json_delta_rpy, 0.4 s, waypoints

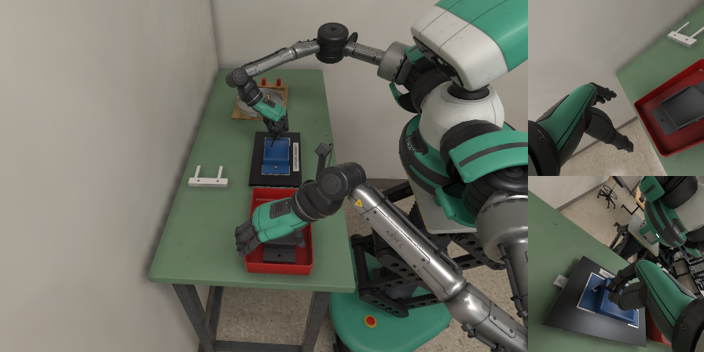R 475 -187 80, -6 7 -100, -99 11 7, 0, tips 16 38 124, 24 54 125, 7 53 126, -10 43 56, -22 41 51. L 464 279 168, 0 1 -100, -100 1 0, 96, tips 15 10 124, 21 -102 125, 4 -104 125, -12 -104 121, -28 -102 104. Base. Camera 448 622 695, 6 -70 -71, -100 -7 -2

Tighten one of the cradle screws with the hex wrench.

{"right": {"position": {"x": 0.2, "y": 1.5, "z": -0.8}, "rotation": {"roll": 0.6, "pitch": -0.2, "yaw": 0.0}, "thumb": {"thumb_x": 1.1, "thumb_y": 15.8, "thumb_z": -5.9}, "index": {"index_x": -2.4, "index_y": -7.2, "index_z": -3.1}, "middle": {"middle_x": -1.6, "middle_y": -8.5, "middle_z": -4.0}, "ring": {"ring_x": -0.1, "ring_y": 0.2, "ring_z": -0.2}, "little": {"little_x": 0.4, "little_y": 0.0, "little_z": 0.0}}, "left": {"position": {"x": -0.4, "y": 0.1, "z": 0.3}, "thumb": {"thumb_x": 0.1, "thumb_y": 1.0, "thumb_z": 0.1}, "index": {"index_x": -0.1, "index_y": -1.0, "index_z": 0.2}, "middle": {"middle_x": 0.1, "middle_y": 0.5, "middle_z": 0.2}, "ring": {"ring_x": 0.0, "ring_y": 0.3, "ring_z": 0.0}, "little": {"little_x": -0.3, "little_y": -1.6, "little_z": -0.4}}, "base": {"forward": 0.1, "left": 0.0, "turn_left": 0.0}}
